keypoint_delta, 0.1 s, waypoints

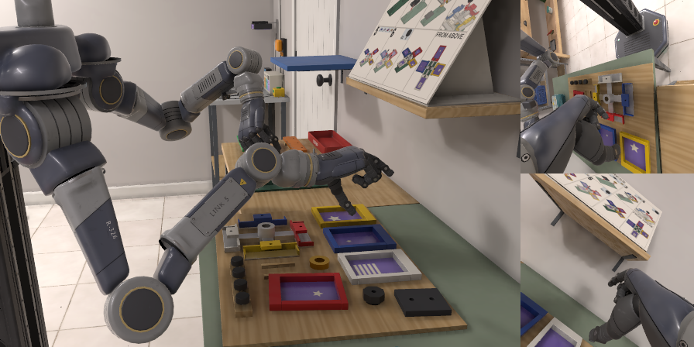R 200 328 905, 64 74 20, 71 -68 20, 59, tips 15 -4 124, 15 97 125, 6 43 74, -10 40 66, -22 39 59. L 17 339 1202, 59 80 7, 49 -43 76, 34, tips 15 -13 124, 15 -80 125, 6 -43 74, -10 -40 66, -22 -39 60. Base. Camera 517, -1 31 95, 100 2 0

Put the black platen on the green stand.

R499499499497504501503498501t500500500i500500500m500500500r500500500l500500500 L499500499502497504498501497t500500500i500500500m500500500r500500500l501500500 B520501502
